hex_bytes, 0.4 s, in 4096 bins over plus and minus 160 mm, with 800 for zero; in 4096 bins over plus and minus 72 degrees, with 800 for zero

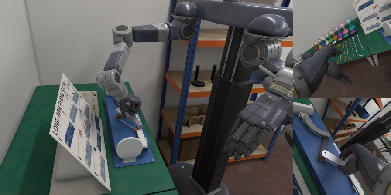R -49 514 799, -1 100 0, 70 0 71, 19, tips 15 29 124, 24 62 125, 6 63 125, -10 43 56, -22 42 51. L 270 334 420, 0 100 0, 87 0 50, 96, tips 15 12 123, 21 -106 124, 4 -106 125, -13 -107 122, -28 -104 102. Base. Camera 613, 3 47 88, 100 -6 0

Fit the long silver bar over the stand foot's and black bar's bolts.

7FE7FB843800800800F61800800800800800800800800800800800800800800800800800800800800800000800800800800800800800800800800800800800800800800800800
